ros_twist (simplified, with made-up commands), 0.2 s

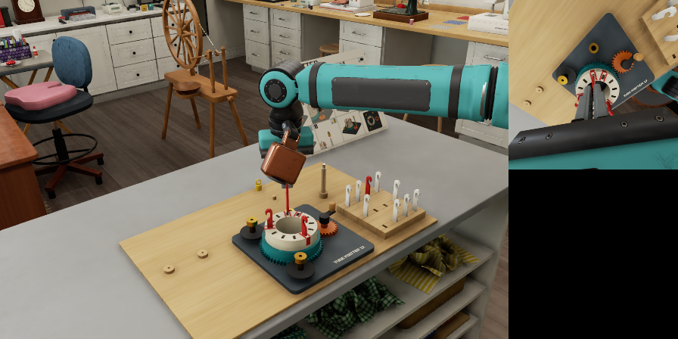R 597 235 164, 0 0 -100, -55 -83 0, 4. Camera -82 839 674, 71 -54 -46, -63 -78 -5

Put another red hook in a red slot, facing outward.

twist: {linear: {x: 0.000, y: -0.001, z: -0.073}, angular: {x: 0.00, y: 0.00, z: 0.00}}
gripper: {position: 0.000}
